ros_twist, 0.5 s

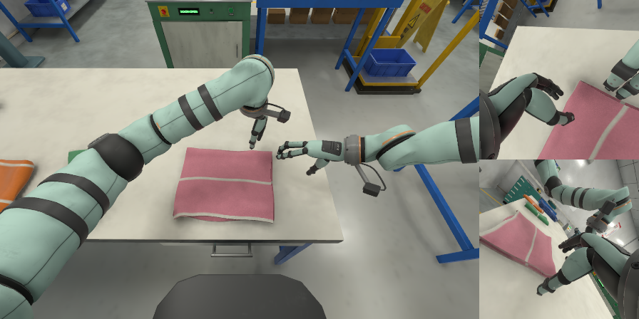R 433 -140 887, 13 42 -90, 28 85 44, 80, tips 13 -7 104, 17 86 105, 3 86 105. L 512 -43 881, -35 14 -93, -86 34 38, 39, tips 13 -14 105, 17 -65 105, 4 -65 105. Base. Head 0 46. Camera 166 -1 1307, 56 0 -83, 0 -100 0

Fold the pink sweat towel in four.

right_twist: {linear: {x: -0.015, y: 0.068, z: -0.041}, angular: {x: 0.11, y: -0.03, z: 0.50}}
right_gripper: {position: 0.081}
right_thumb: {thumb_x: 0.000, thumb_y: 0.000, thumb_z: 0.000}
right_index: {index_x: 0.000, index_y: 0.000, index_z: 0.000}
right_middle: {middle_x: 0.000, middle_y: 0.000, middle_z: 0.000}
left_twist: {linear: {x: 0.032, y: -0.065, z: -0.064}, angular: {x: 0.15, y: 0.35, z: -0.10}}
left_gripper: {position: 0.038}
left_thumb: {thumb_x: 0.000, thumb_y: 0.000, thumb_z: 0.000}
left_index: {index_x: 0.000, index_y: 0.000, index_z: 0.000}
left_middle: {middle_x: 0.000, middle_y: 0.000, middle_z: 0.000}
cmd_vel: {linear: {x: 0.000, y: 0.000}, angular: {z: 0.000}}
head: {pan: 0.00, tilt: 0.00}
